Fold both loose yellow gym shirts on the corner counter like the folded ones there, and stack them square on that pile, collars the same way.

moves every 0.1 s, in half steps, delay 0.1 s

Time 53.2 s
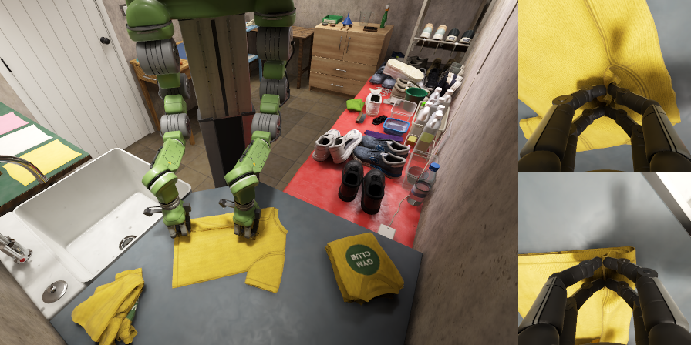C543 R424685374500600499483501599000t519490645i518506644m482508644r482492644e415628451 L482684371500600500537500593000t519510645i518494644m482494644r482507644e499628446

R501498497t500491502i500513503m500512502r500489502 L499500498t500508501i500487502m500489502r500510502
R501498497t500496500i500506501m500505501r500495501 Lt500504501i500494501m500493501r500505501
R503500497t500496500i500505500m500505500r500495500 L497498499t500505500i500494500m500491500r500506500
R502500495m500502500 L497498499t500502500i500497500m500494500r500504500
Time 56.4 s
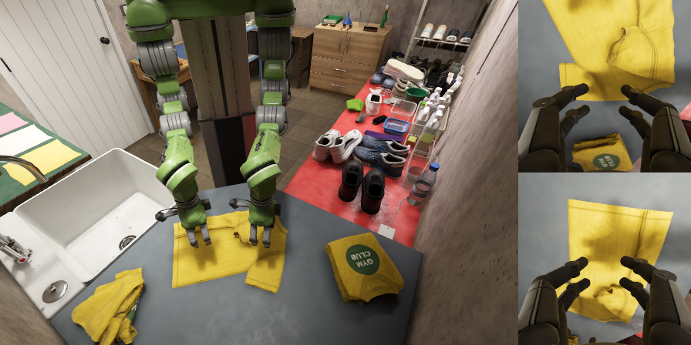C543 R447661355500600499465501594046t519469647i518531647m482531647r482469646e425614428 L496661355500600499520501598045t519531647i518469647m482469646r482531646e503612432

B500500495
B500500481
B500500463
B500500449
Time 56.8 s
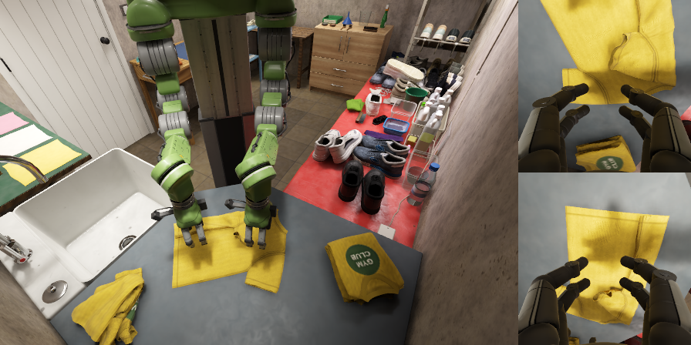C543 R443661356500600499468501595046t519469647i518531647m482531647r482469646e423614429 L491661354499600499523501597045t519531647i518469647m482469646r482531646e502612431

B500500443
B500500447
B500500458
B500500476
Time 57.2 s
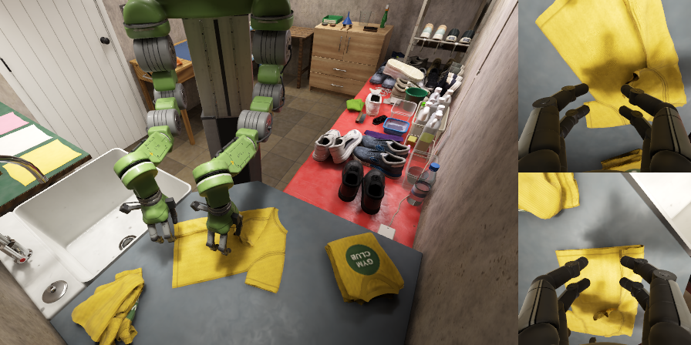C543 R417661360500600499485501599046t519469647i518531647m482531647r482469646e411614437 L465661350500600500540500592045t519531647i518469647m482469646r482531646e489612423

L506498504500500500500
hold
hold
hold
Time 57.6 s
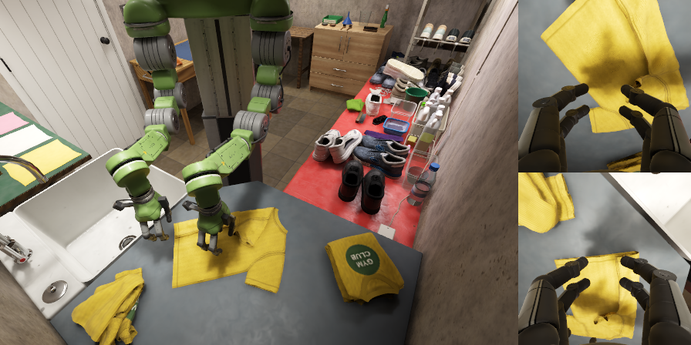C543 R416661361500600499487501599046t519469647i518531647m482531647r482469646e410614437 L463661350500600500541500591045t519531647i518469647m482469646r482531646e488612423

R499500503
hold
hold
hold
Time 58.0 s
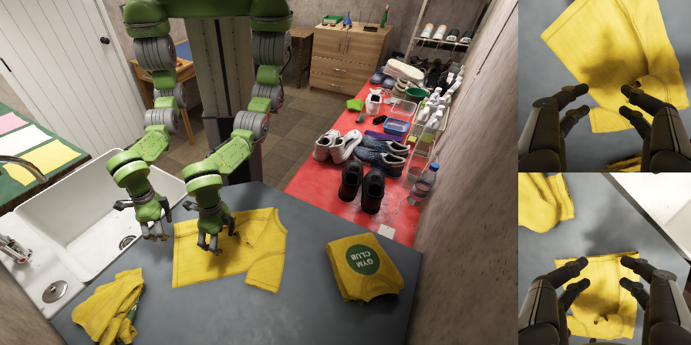C543 R416662361500600499487501599046t519469647i518531647m482531647r482469646e410614437 L463661350500600500541500591045t519531647i518469647m482469646r482531646e488612423

hold
R501504502 L501504502
R501516502e500518496 L501516502e499516496
R501532502e500534496 L501532502e499534498
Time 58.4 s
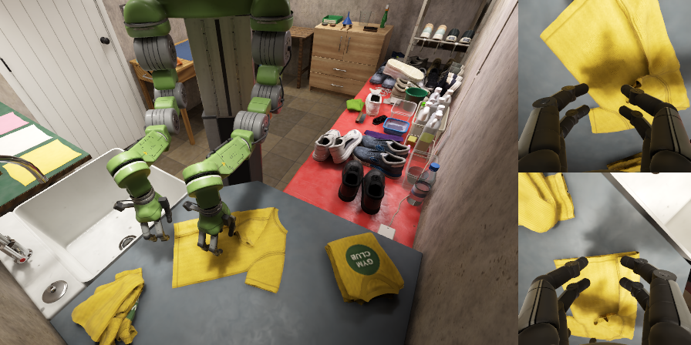C543 R416663361500600499487501599046t519469647i518531647m482531647r482469646e410615437 L463663350500600500541500591045t519531647i518469647m482469646r482531646e488613423

R501544502e501542497 L501544502e499544498
R501544502e499542498 L501544502e499542498
R501538504e499540498 L501538502e499538498
R501524504e500530496 L501524504e499530496
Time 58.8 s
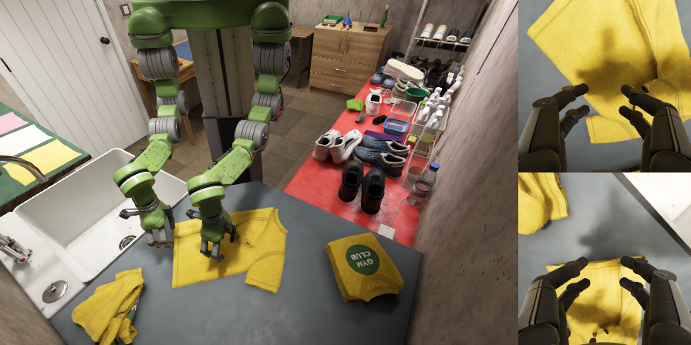C543 R416673361500600499487501599046t519469647i518531647m482531647r482469646e410624437 L463673350500600500541500591045t519531647i518469647m482469646r482531646e488622423

hold
hold
hold
hold
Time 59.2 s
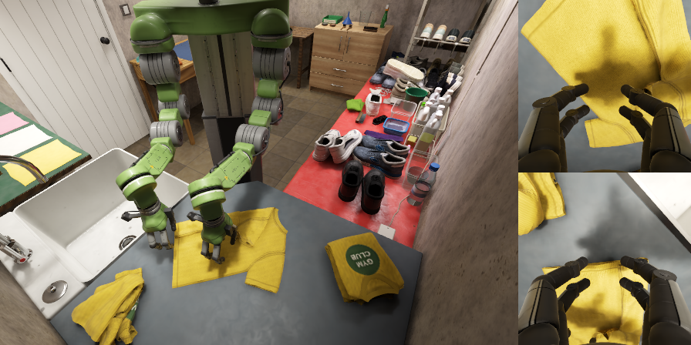C543 R416674361500600499487501599046t519469647i518531647m482531647r482469646e410626437 L463674350500600500541500591045t519531647i518469647m482469646r482531646e488624423

hold
R506500489 L512500493
R515502477500498500500 L524502484500498500500
R519504467 L534506476
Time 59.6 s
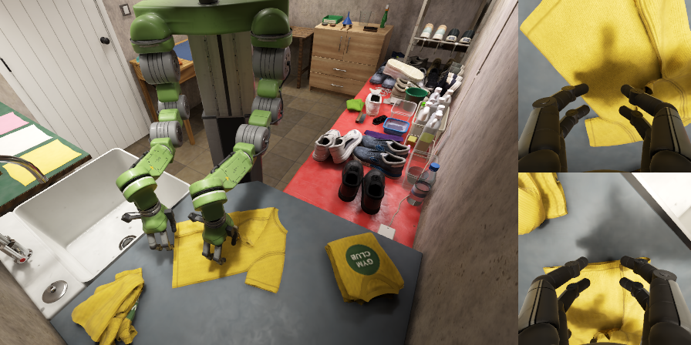C543 R417674359500600499486501599046t519469647i518531647m482531647r482469646e411626436 L465674349500600500541500591045t519531647i518469647m482469646r482531646e488624422

R523506461500498500500 L539506472500498500500
R526506458500496500500 L543506468500496500500
R526506458 L545506466
R527506453498496501500 L546506465498498501500
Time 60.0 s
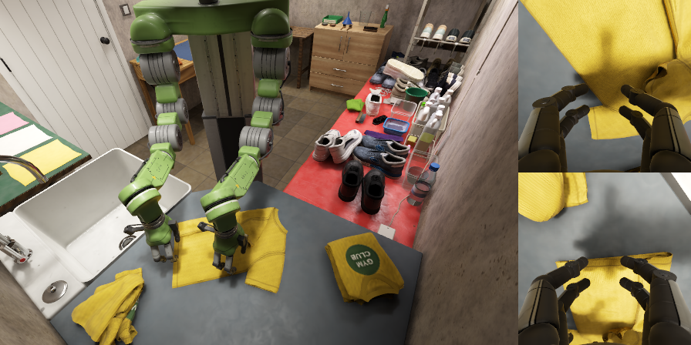C543 R423676349500600501484499599046t519469647i518531647m482531647r482469646e414623425 L474676341500600500539500592045t519531647i518469647m482469646r482531646e492622416

R529506452 L549506466498496501500
R527506453497496499500 L547506467
R527506453 L545506467499496498500
R526504456497498499500 L542506469
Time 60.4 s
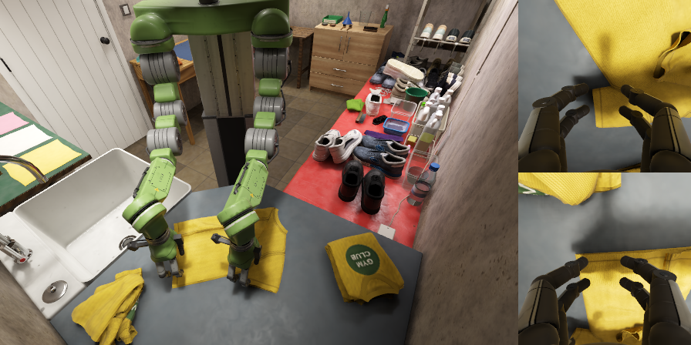C543 R429678338500600500481500598046t519469647i518531647m482531647r482469646e417619414 L485678333500600500536500593045t519531647i518469647m482469646r482531646e496619410

R522504462498498501500 L539504472500498500500
R518504469500498500500 L534502476498498501500
R516502475499498498500 L527502481
R508498488497498499500 L516500492
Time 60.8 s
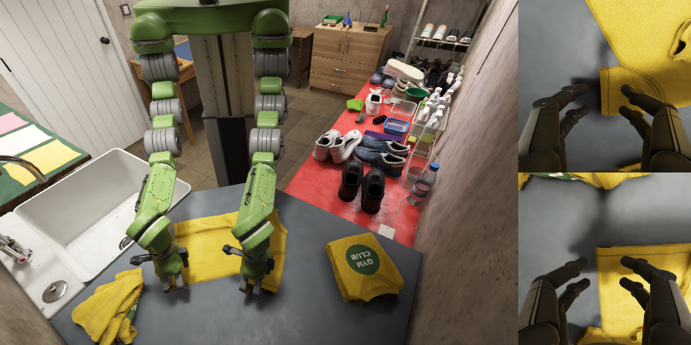C543 R433679330500600501480499598046t519469647i518531647m482531647r482469646e420613406 L492679327500600500535500594045t519531647i518469647m482469646r482531646e499615404

R502498499
hold
L498498505
hold
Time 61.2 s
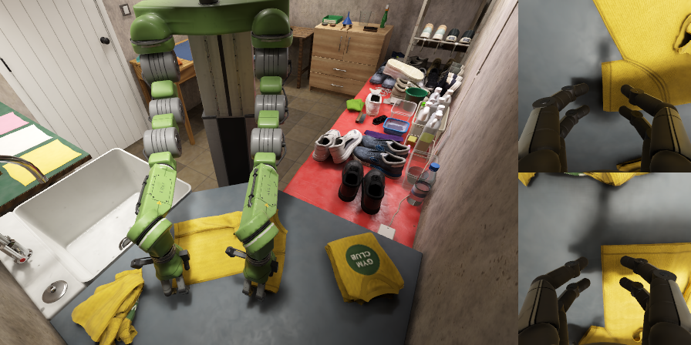C543 R434679329500600500479500598046t519469647i518531647m482531647r482469646e420613406 L493679327500600500535500594045t519531647i518469647m482469646r482531646e500615404

L499498503500498500500
hold
L500498504500500500500
R497498503
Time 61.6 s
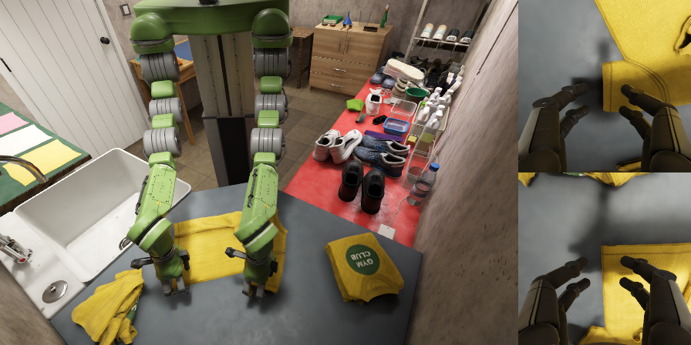C543 R434679329500600500479500598046t519469647i518531647m482531647r482469646e420613406 L493679326500600500534500594045t519531647i518469647m482469646r482531646e500615404

hold
hold
R500498504
R500502504 L500502504
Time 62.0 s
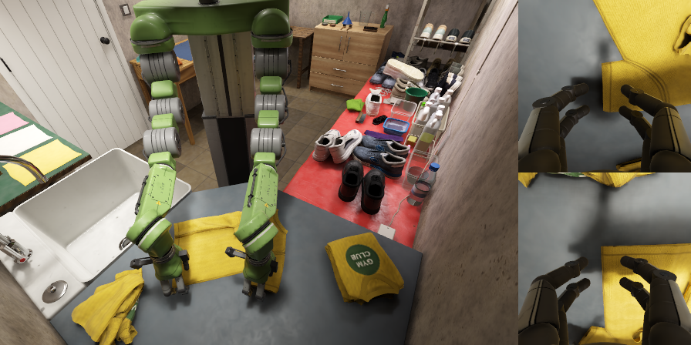C543 R433679329500600500479500598046t519469647i518531647m482531647r482469646e420613406 L493679327500600500534500594045t519531647i518469647m482469646r482531646e500615404

R499508503 L501508502
R499516503 L501514502500498500500
R498520501 L499518503500496500500
R496522501 L499522503
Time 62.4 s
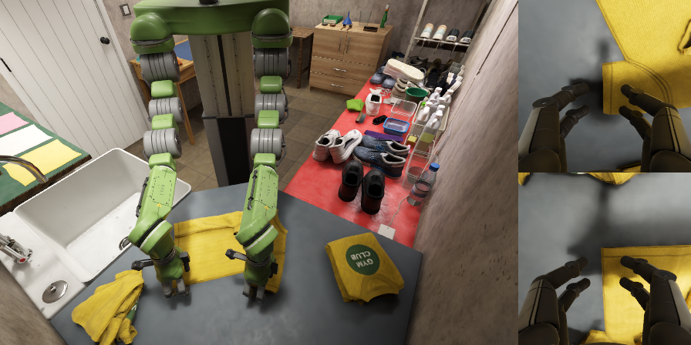C543 R433682329500600500479500598046t519469647i518531647m482531647r482469646e420614406 L493682326500600500533500594045t519531647i518469647m482469646r482531646e500615404

R496520501 L498520501500498500500
R496520501 L501520502
R498516501 L501516502497498499500
R497512503 L500512504
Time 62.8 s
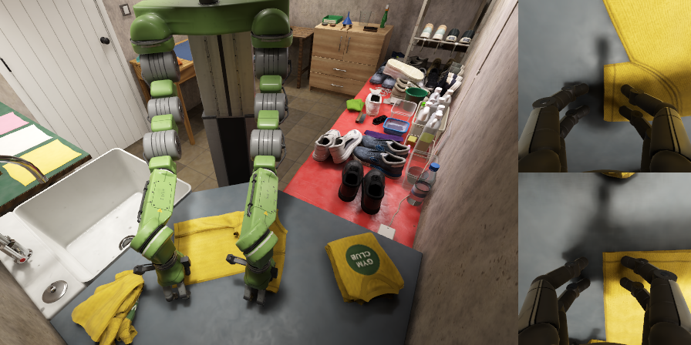C543 R433686328500600500479500598047t519469647i518532646m482532646r482469646e420614404 L493687326500600500532500595046t519531647i518469647m482469646r482531646e499615403

L500508504500498500500
Lt500501500
Ri500500501m500500501 Lr500501501
hold
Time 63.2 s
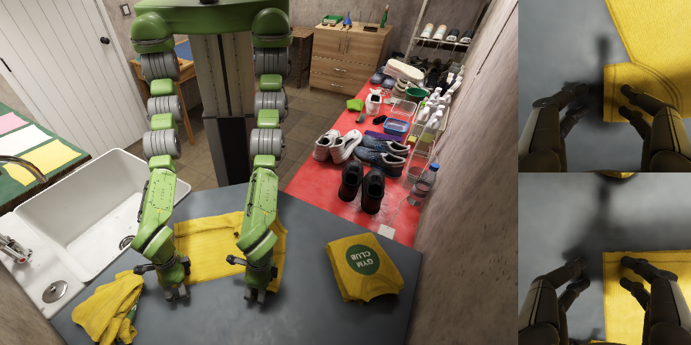C543 R433686328500600500479500598046t519469647i518531646m482531646r482469646e420614404 L493687326500600500531500595045t519530646i518469647m482469646r482530646e499615402

R498512505t500501500r500501500 Lt500499500i500503499m500503499r500498500
Rt500505499i500493499m500493499r500507499 Lt500493499i500511498m500511498r500490499
R497512508t500502500i500499500m500498500r500502500 L500508506t500485496i500522493m500521494r500479494
Rt500503500i500496500m500496500r500504500 L500506506t500477492i500531488m500531488r500468488
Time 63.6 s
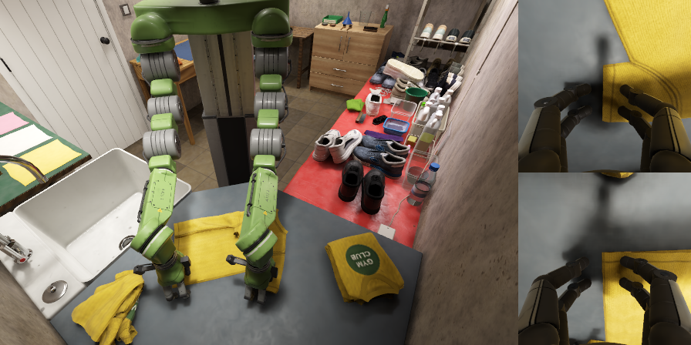C543 R433687329500600500479500598042t519472646i518530646m482529646r482472646e420614404 L493687326500600500531500595035t519527646i518476645m482476645r482526645e499615402

R498510505t500509498i500487498m500486498r500513497 L500504504t500480494i500525490m500525490r500473490
R497510508t500503500i500497501m500496501r500502500 L500502504t500491499i500510498m500510498r500489498
R497510508t500502501i500498501m500497501r500501501 L500500506t500497501i500502502m500504501r500495500
Rt500501500i500498500m500498500r500502500 Lt500503502i500494504m500497503r500503502
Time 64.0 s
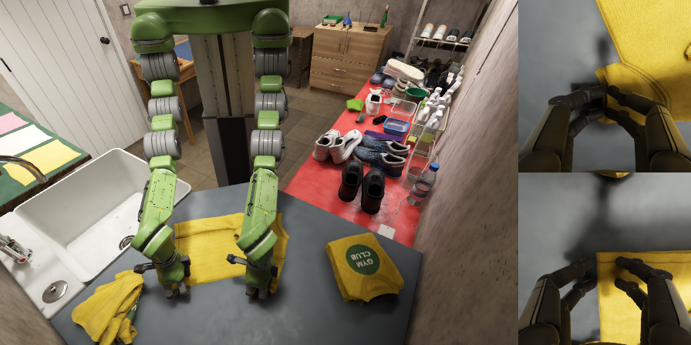C543 R433687329500600500479500598031t519476646i518523645m482523645r482477646e420615405 L493687327500600500531500595000t518510642i518496640m482493641r482507641e500617404

R497510508t500509498i500490498m500490498r500513497 L503502507t500509504i500486506m500489505r500511505
Rt500516495i500480494m500480494r500522492 Lt500511504i500484506m500486505r500514505
R497508508t500517494i500476492m500476491r500524490 L500502506t500509504i500490504m500490504r500510504
R498506507t500514495i500481493m500480492r500519492 L501504508t500507503m500496502r500507503
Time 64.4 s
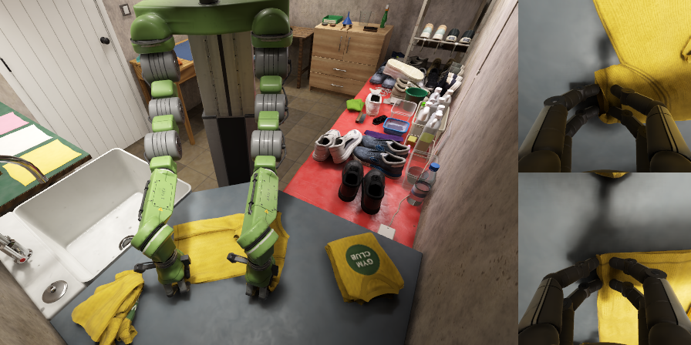C543 R432688330500600500479500598001t518490642i518507641m482509642r482494641e419617406 L493687327500600500531500595019t518517645i518482646m482481646r482517645e500618404

R498502507t500508498i500490497m500487496r500512496 L502506510t500501501i500502500m500503500r500501501
R499502509t500505499i500495499m500491498r500507498 L502506512t500495499i500510497m500511497r500492498
R499504509t500505499r500508498 L502506512t500488496i500520493m500520492r500483494
R499504509t500504499i500496500m500494499r500506499 L502506510t500485494i500524489m500524489r500478490
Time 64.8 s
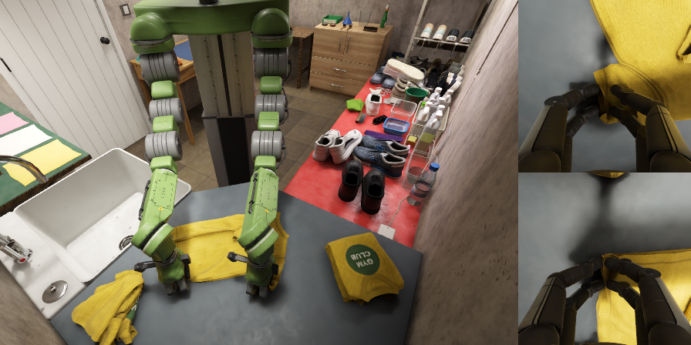C543 R432687331500600499479501598001t519491644i518507642m482509643r482493642e419618407 L493687328500600500531500595011t518514645i518487645m482487645r482513644e500618405

R497504510t500506498i500492498m500490497r500510497 Lt500484493i500522489m500522489r500478489
R497506510 L500502506t500488495i500516492m500518491r500482491
R497506510t500511495i500487494m500485493r500516493 Lt500487494i500519490m500520490r500480490
R497506510 L501502508i500519490
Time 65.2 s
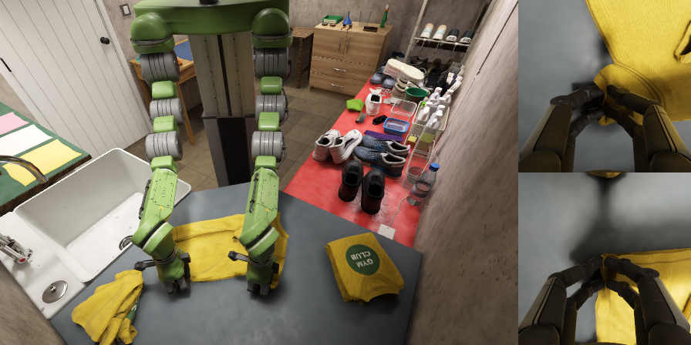C543 R432687331500600499479501598000t519490644i518507643m482508644r482493643e419619408 L494687329500600500531500595000t519508643i518494643m482493643r482508643e500620406

R497506510t500518491i500479488m500476487r500525487 Lt500482490i500527484m500527483r500472483
R498506511t500520489i500475485m500473484r500528484 L501502508t500480490i500528483m500529482r500471482
R498506511t500522488i500472483m500470482r500530482 L501502508t500480489i500529482m500530481r500470481
R498506511t500522487i500472482m500469481r500531481 L502502510t500480489
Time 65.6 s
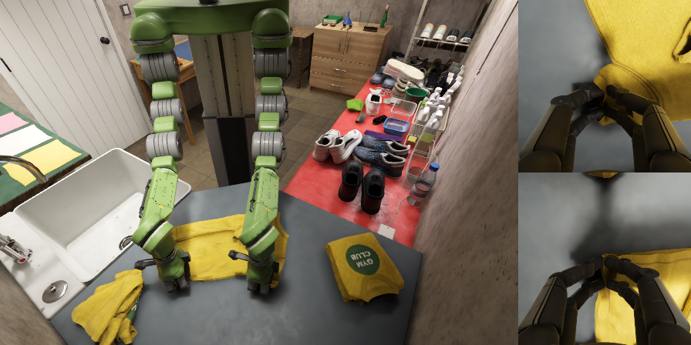C543 R432687332500600499479501598000t518491644i518507643m482508644r482493643e419619409 L494687330500600500531500595000t519508643i518494643m482493643r482507643e500620407

R497506510i500471482 Li500530481
Rt500522487 Lr500470481
hold
hold
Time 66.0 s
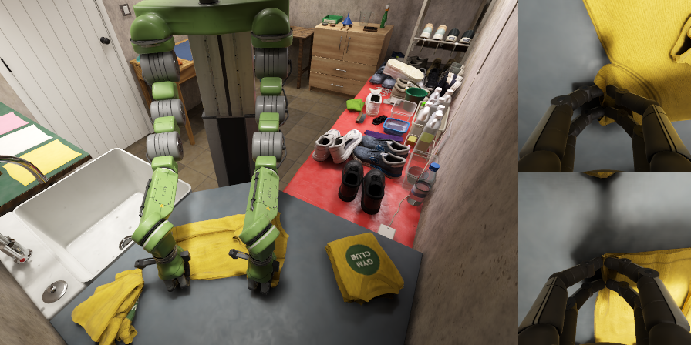C543 R432687333500600499479501598000t518491644i518507643m482508644r482493643e419620409 L494687330500600500531500595000t519508643i518494643m482493643r482507643e500621408

R498504507 L501496504500498500500
R498502507503500501500 L501488504500494500500
R498498507r500531480 L500480506500492500500e500500500
R498496507501500502500m500469480 L498476507500490500500t500479488
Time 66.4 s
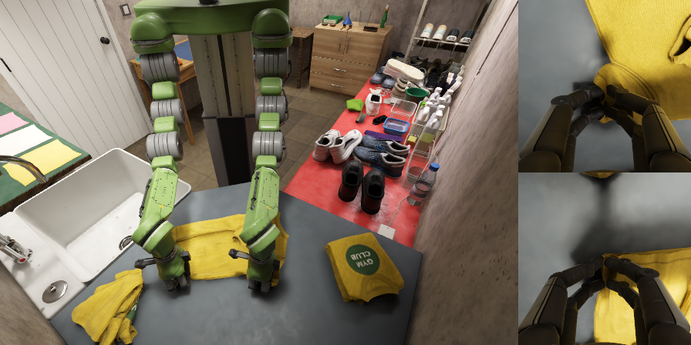C543 R432687333500600501479500598000t518491644i518507643m482509644r482494643e419619409 L494685331500600500527500596000t519508644i518494643m482493643r482507643e500621408

R498492507 L497474510500488500500
R498490507 L499472513500486500500
R497488510 L498472516500486500500
R497488510 L498472516500486500500
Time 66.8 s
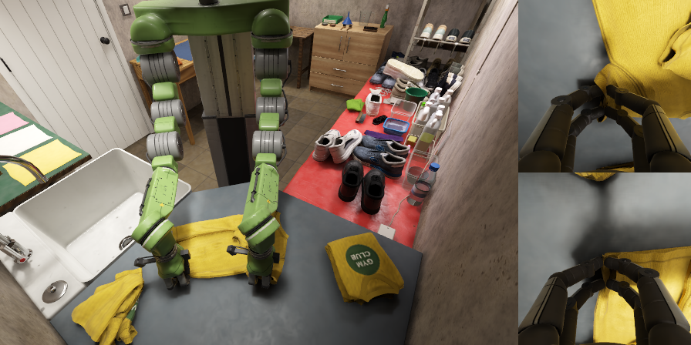C543 R431686334500600501479499598000t518491644i518507643m482509644r482494643e419620410 L494681332500600500519500598000t519508644i518494643m482493643r482507643e500621410

R498490511 L496470519500486500500
R498488511 L496470523502486499500
R499488513 L496472527502484499500
R499488513 L497474531500482500500
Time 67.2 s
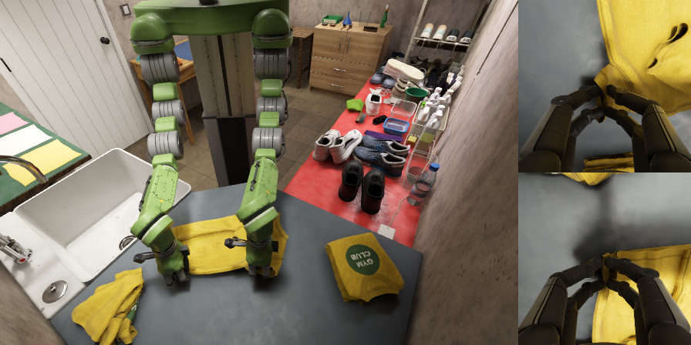C543 R431683336500600500479500598000t518491644i518507643m482509644r482494643e418620412 L493674337500600500506500600000t519508644i518494643m482493643r482507643e500620414

R498490516 L494476534500482500500
R496490517 L495478536500484500500
R496492519 L494480539502482499500
R496492519 L494482539502482499500
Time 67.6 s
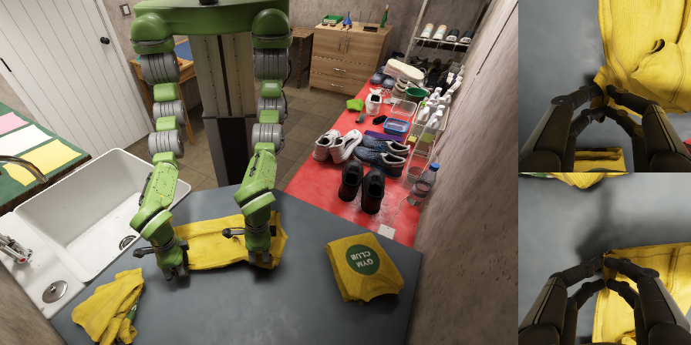C543 R431681339499600500479500598000t518491644i518507643m482509644r482494643e418622415 L492669344500600500493501600000t519508644i518494643m482493643r482507643e500620420

R496494519 L494486541500482500500r500470480
R497496520 L493492543501482502500
R497496520 L491494544503482501500m500530481
R497496520 L493498543502482499500r500472482e498510529
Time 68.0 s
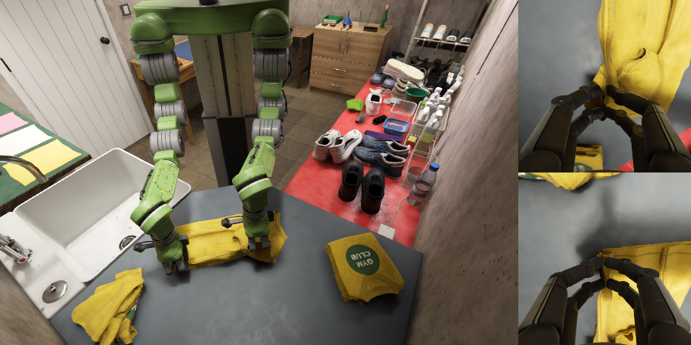C543 R430680343500600500479500598000t518491644i518507643m482509644r482494643e417623419 L490667353500600500479500598000t519508644i518494643m482495642r482505643e500621428

R496498519 L493502543500482500500
R496502519 L494506541500482500500
R496502519 L494510539502482499500
R496502517 L495514536502482499500r500471481
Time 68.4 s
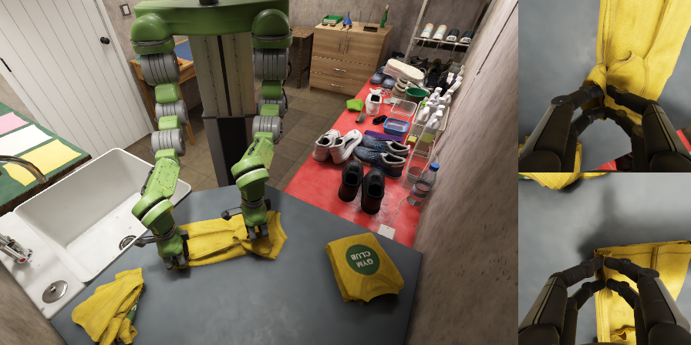C543 R429681346500600500479500598000t518491644i518507643m482509644r482494643e417625422 L489668362500600500466501594000t519508644i518494643m482495643r482505643e500624436

R497504514 L494516534501482502500
R497506514 L495518530501484502500
R499506513 L496522527502484499500
R498506511 L496522523502484499500
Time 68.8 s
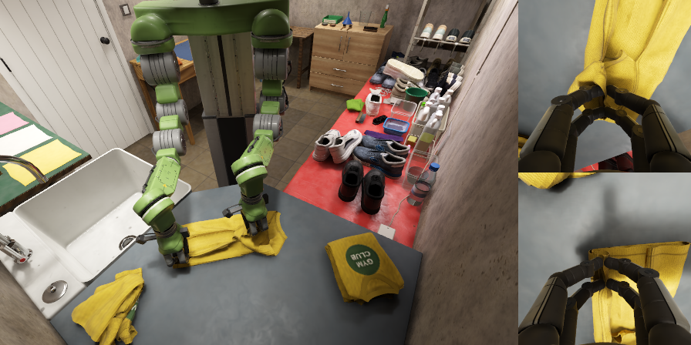C543 R429682349499600500479499598000t518491644i518507643m482509644r482494643e416627424 L488672367500600500456500590000t519508644i518494643m482495643r482505643e500625441

R499506509 L497522520500484500500
R499506509 L498522518500486500500
R499506509 L499522513500486500500
R498506507 L498522511500488500500
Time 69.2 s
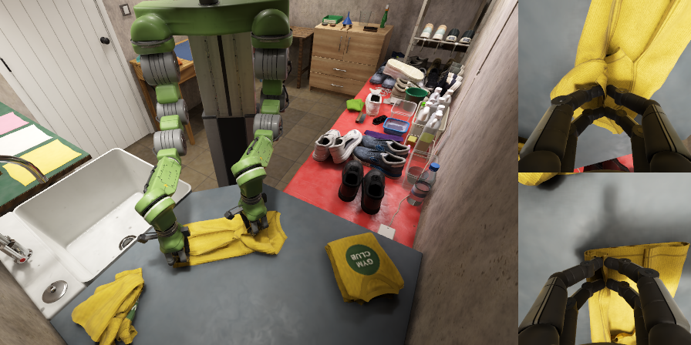C543 R429683350499600501479499598000t518491644i518507643m482509644r482494643e416628426 L487677371500600500446500584000t519508644i518494643m482495643r482505643e500628446

R500506504e500498500 L499522509500488500500
R499506503e499496498 L498522507500490500500
R499506503 L500518504500490500500
R500506504 L500516504500492500500
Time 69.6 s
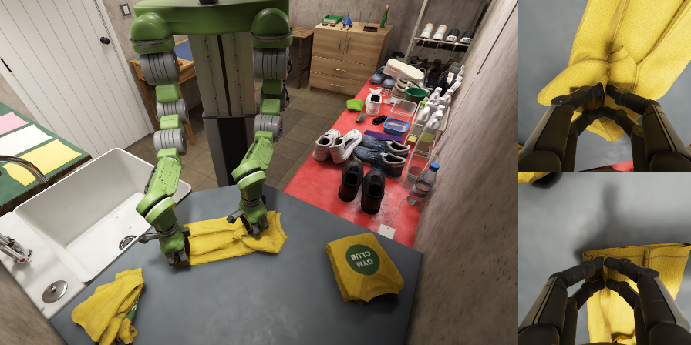C543 R428685351499600501479499598000t518491644i518507643m482509644r482494643e416628427 L487682372500600500438500578000t519508644i518494643m482495643r482505643e501630448

L499508503498496501500
hold
R499500503
L501500502
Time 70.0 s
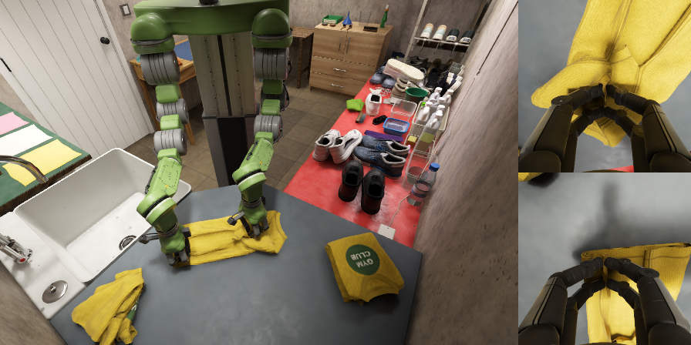C543 R428685351499600500479499598000t518491644i518507643m482509644r482494643e416629427 L487684373500600500436500577000t519508644i518494643m482495643r482505643e501631448

hold
L498496505500498500500
L497492510500494500500
L495492515500494500500
